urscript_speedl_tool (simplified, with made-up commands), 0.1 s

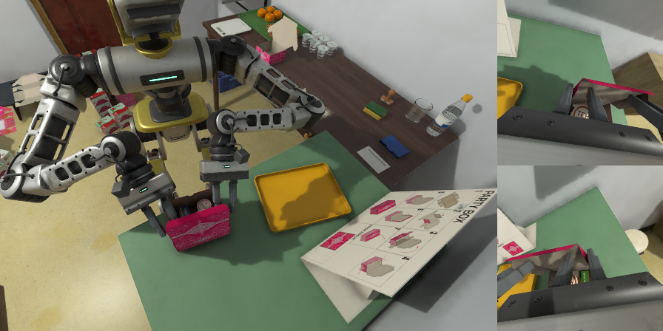R -146 557 199, 47 64 -61, -86 19 -46, 27. L -19 557 250, 7 64 -77, -95 -19 -25, 27. Base. Camera 1570, 6 82 56, 100 -7 0

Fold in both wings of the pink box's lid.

right: speedl(in_tool([-0.008, 0.032, -0.022, 0.48, -0.14, -0.06]), a=5)
right: rq_move(193)
left: speedl(in_tool([-0.004, -0.033, -0.015, -0.43, -0.14, 0.12]), a=5)
left: rq_move(193)
set_base([0.000, 0.000, 0.00])
